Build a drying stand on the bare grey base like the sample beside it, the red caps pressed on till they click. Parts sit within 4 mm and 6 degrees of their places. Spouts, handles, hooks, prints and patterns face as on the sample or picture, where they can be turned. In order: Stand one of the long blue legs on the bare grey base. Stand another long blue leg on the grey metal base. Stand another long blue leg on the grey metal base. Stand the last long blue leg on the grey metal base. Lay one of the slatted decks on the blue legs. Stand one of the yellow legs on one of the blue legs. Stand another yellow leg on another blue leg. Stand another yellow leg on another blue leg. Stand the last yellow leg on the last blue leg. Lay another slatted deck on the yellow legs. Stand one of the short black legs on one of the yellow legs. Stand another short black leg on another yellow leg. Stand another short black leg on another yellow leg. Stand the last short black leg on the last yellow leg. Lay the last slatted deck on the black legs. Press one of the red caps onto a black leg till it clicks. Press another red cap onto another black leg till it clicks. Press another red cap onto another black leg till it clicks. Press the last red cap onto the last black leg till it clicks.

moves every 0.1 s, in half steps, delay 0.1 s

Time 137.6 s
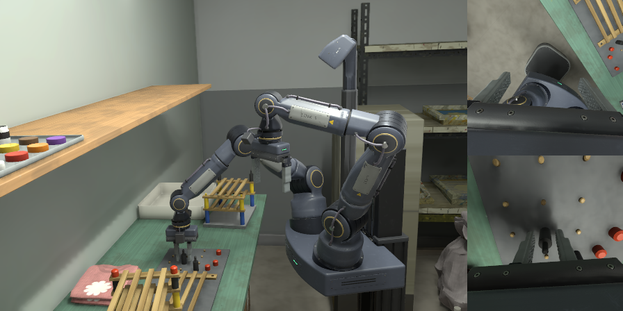C514 R446692633500600500600500490033e505581639 L523598553500600501438500579110e596558532

hold
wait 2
R502496501
R502478501
R502458508
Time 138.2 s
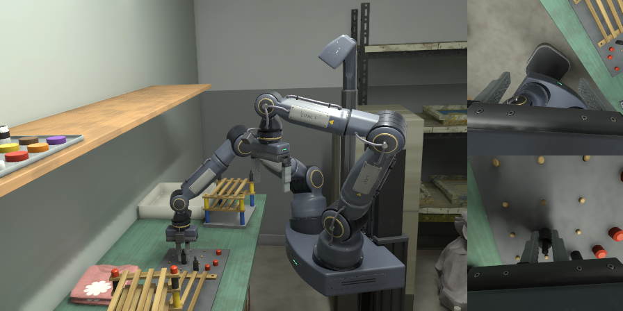C514 R446692633500600500600500490019e505581639 L523598553500600501438500579110e596558532

R506438527500498500500
R512430553
R515434579500498500500
R519444599500496500500
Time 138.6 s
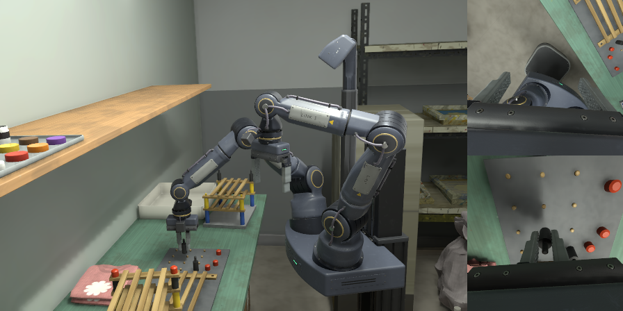C514 R447681638500600500600500491019e509574644 L523598553500600501438500579110e596558532

R521452604
R522452606502496499500
R522450606502496499500
R522450606500496500500
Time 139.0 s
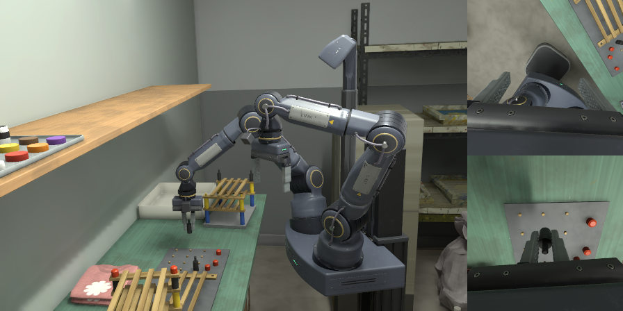C514 R451670659500600500600500494019e515565656 L523598553500600501438500579110e596558532

R521452604500496500500
R520452602
R520452601500496500500
R519450605500496500500
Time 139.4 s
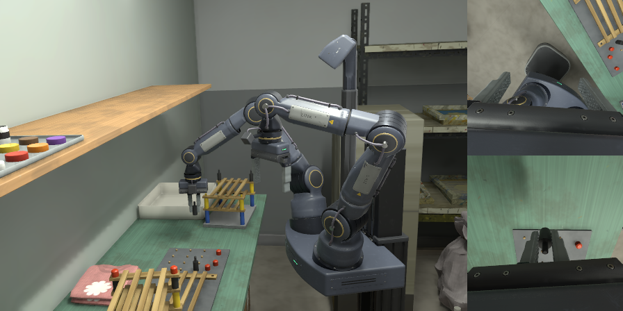C514 R455660681500600500600500496019e521559669 L523598553500600501438500579110e596557532

R521452604502496499500
R521452604502496499500
R520452602500496500500
R520452601500496500500
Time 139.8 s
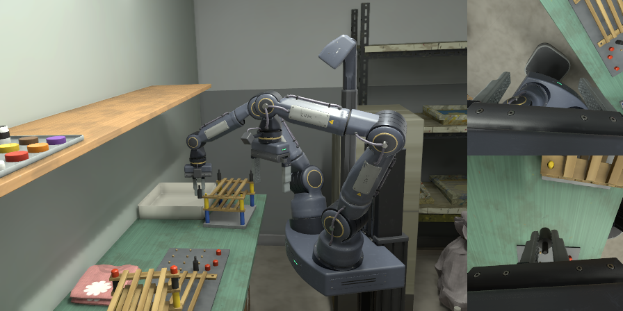C514 R459650703500600500600500500019e526556680 L523598554500600501438500579110e596557532

R519460592
R517472576500498500500
R511498549500498500500
R506516525
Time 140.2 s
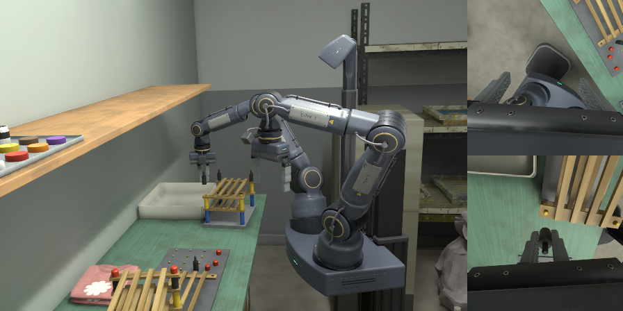C514 R463642722500600500600500502019e528557687 L523598554500600501438500579110e596557532

R502518508
hold
hold
hold
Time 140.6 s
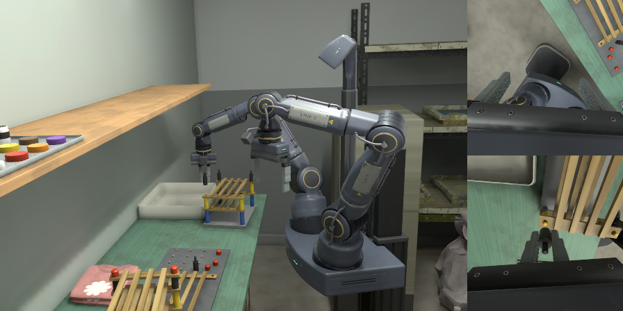C514 R463645725500600500600500502019e526558688 L523598554500600500438500579110e596557532

hold
hold
hold
R501498498
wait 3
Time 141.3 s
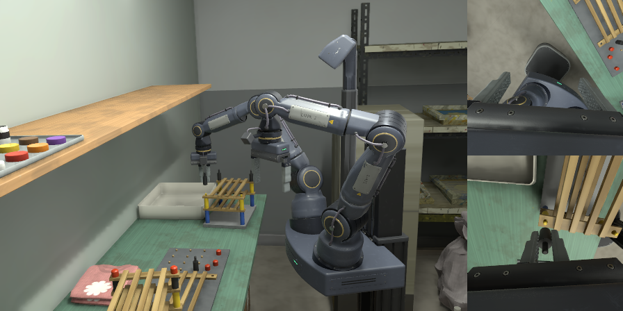C514 R463644725500600500600500502019e526557688 L523598554500600500438500579110e596557532

R502518499
R502536499
R504544499
R502538501
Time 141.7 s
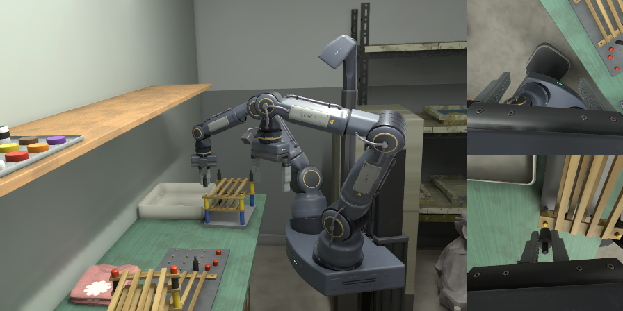C514 R463648724500600500600500502019e525558688 L523598554500600500438500579110e596557532

R502530501
R502522499
R502520499
R504522499
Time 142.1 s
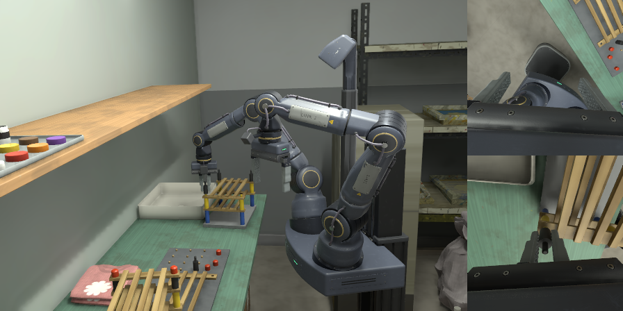C514 R463655725500600500600500502019e522560688 L523598554500600500438500579110e596557532

R504526499
R504528499
hold
R504522499
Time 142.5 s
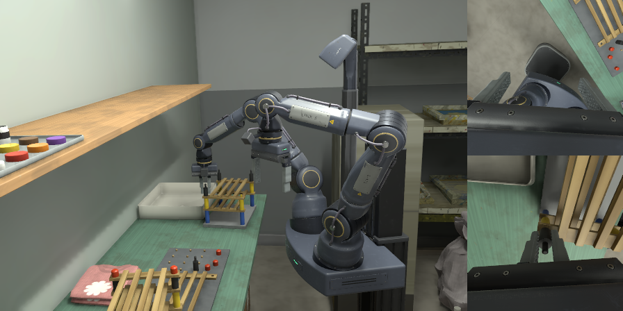C514 R463657725499600500600501502019e521561688 L523598553500600501438499579110e596557532

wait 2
R504512499
R504502499499500498514
hold
R504500499
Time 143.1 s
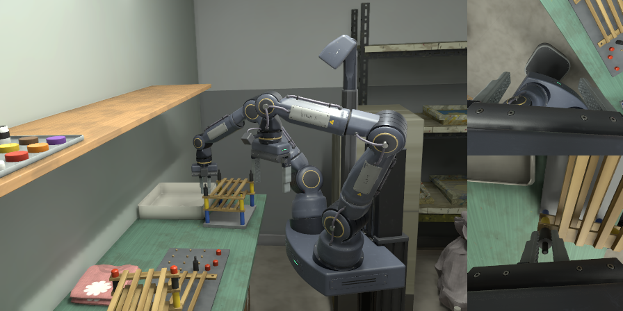C514 R463657725500600500600500502019e521561688 L523598553500600501438500579110e596558532

hold
R502494499
R502478499
R501458498
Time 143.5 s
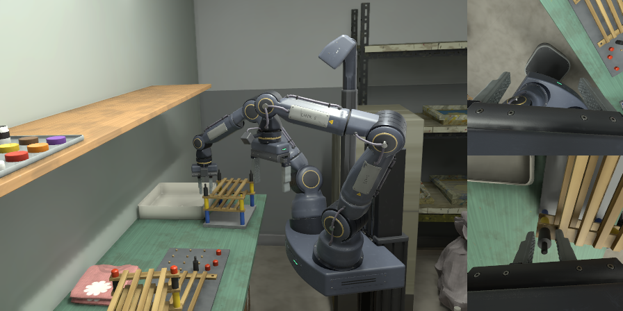C514 R463658725500600500600500502033e521561688 L523598554500600500438500579110e596557532

R502440485
R500438466500498500500e528480481
R499466435
R497498407500498500500
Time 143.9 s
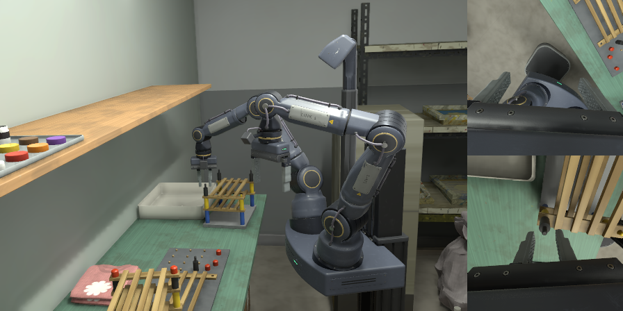C514 R463647721500600500600500503033e526557687 L523598554500600500438500579110e596557532

R497522394500498500500
R496530390500496500500
R499532392
R499532392500498500500
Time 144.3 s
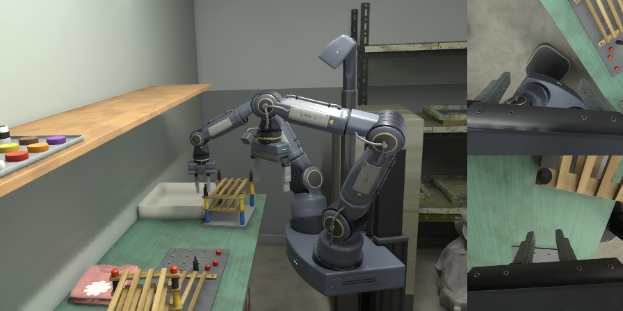C514 R462650701500600500600500505033e528555679 L523598554500600500438500579110e596557532

R496532390
R497530392498498501500
R497530392498496501500
R498532390
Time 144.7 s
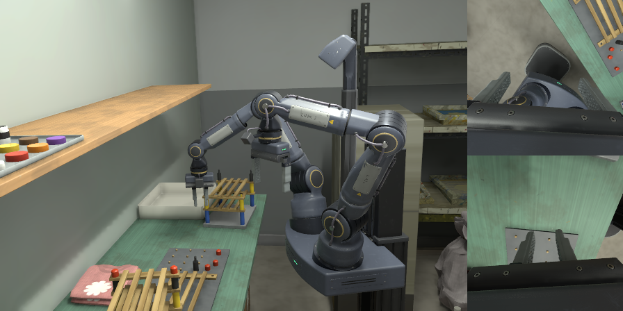C514 R461657678500600500600500506033e527556670 L523598553500600500438500579110e596557532

R496532390500498500500
R498532390500498500500
R497530392500496500500
R497530394
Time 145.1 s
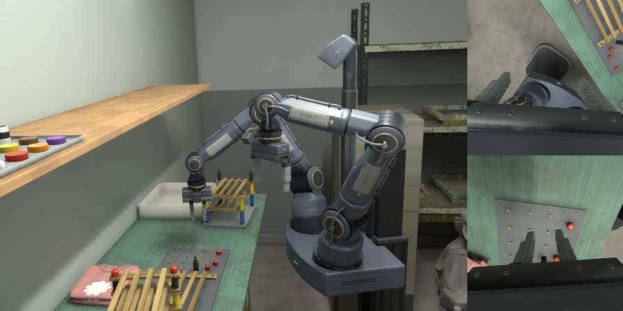C514 R460664655500600501600500508033e523559658 L523598553500600500438500579110e596557532

R495530395498498501500
R497532392498498501500
R497532399498496501500
R498532409
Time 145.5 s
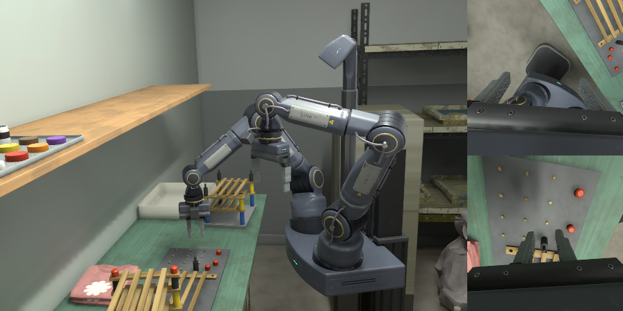C514 R459670632500600500600500510033e520564645 L523598553500600500438500579110e596557532

R499532442
R501532468
R500520494
hold
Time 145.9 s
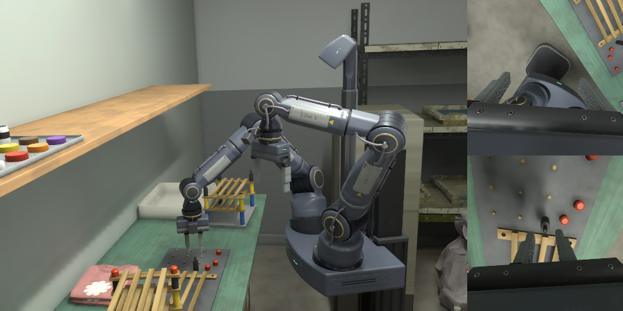C514 R459677618500600500599500511033e518571636 L523598553500600501438500579110e596557532

hold
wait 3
R503498503
hold
R501498504
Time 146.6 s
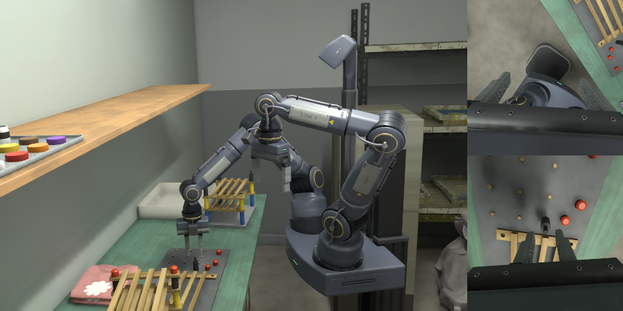C514 R459678618500600500599500511033e517571636 L523598553500600501438500579110e596557532

hold
hold
hold
R503514503
R503532503
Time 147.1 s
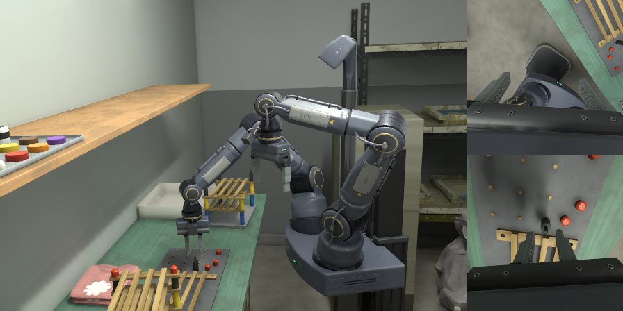C514 R458678618500600500599500511033e517571637 L523598553500600501438500579110e596557532

R503548503
R502554501
R502546501
R502534501
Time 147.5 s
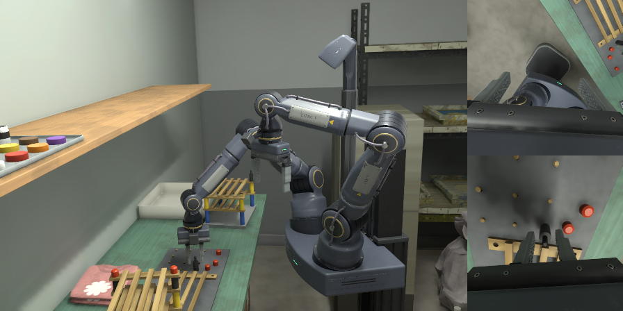C514 R459689619500600500599500511033e514575635 L523598553500600501438500579110e596557532

R501518502
hold
hold
R502498501500500500467
hold
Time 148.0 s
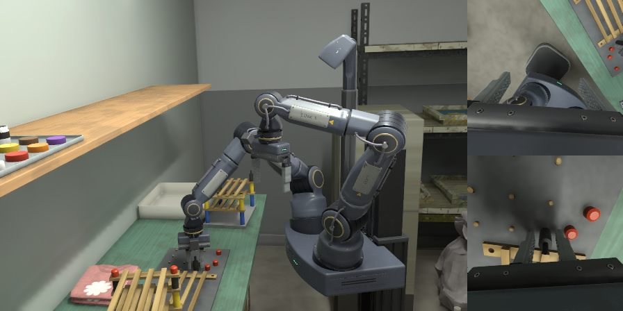C514 R459692619500600500599500511033e512578634 L523598553500600501438500579110e596557532

hold
hold
hold
hold
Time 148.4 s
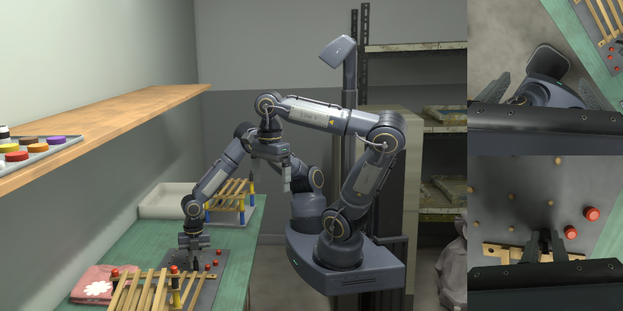C514 R459692619500600500599500511018e512578634 L523598553500600501438500579110e596557532

R501494504
R501478504
R504458507
R514440525
R524434551500504500500
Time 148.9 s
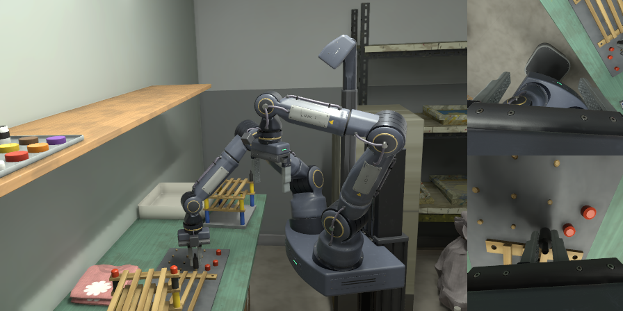C514 R459688619500600500599500511018e514575635 L523598553500600501438500579110e596557532

R536438577500506500500
R543448594500506500500
R544456597500506500500
R545456599502508499500
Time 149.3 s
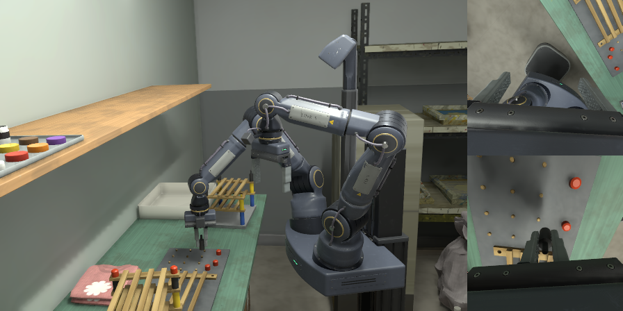C514 R465676633500600499600500508018e522563645 L523598553500600501438500579110e596557532

R547458599502508499500
R547456601502508499500
R545456599499506498500
R545456599499506498500
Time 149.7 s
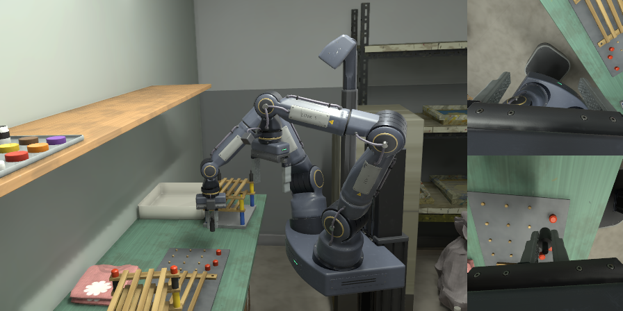C514 R474667653499600500600501502018e531554659 L523598553500600501438500579110e596557532

R547458599502508499500
R546458597502508499500
R545456599502508499500
R545454599502506499500
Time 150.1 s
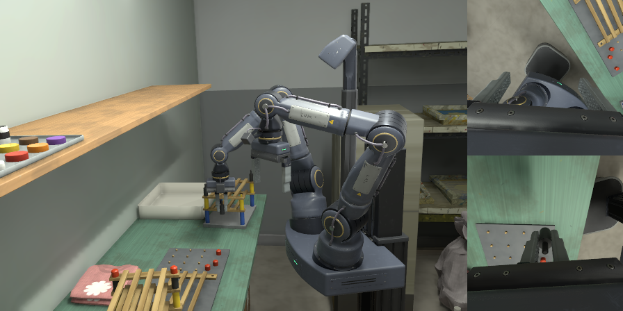C514 R484658674500600500600500497018e544549675 L523598553500600501438500579110e596557532

R545454599502506499500
R547456599500508500500
R544458597500508500500
R545458599502508499500
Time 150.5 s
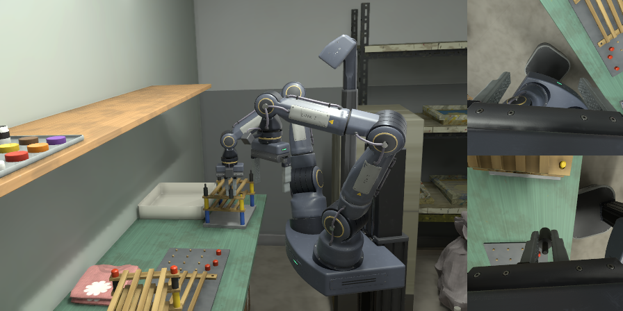C514 R493649694500600499600500492018e560550698 L523598553500600501438500579110e596557532

R540462592502506499500e573554595
R534472578502506499500e555540557
R521496548
R511516524
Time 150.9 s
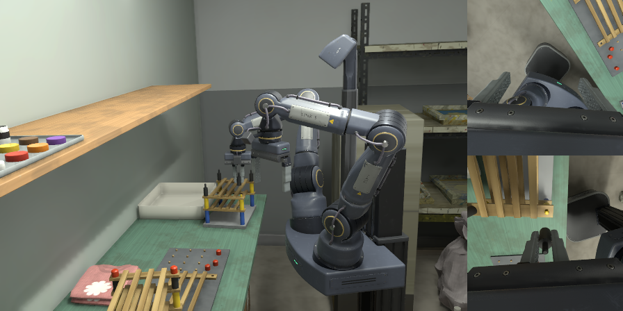C514 R501642713500600499599500488018e576561719 L523598554500600501438500579110e596557532

R505516509
hold
hold
hold
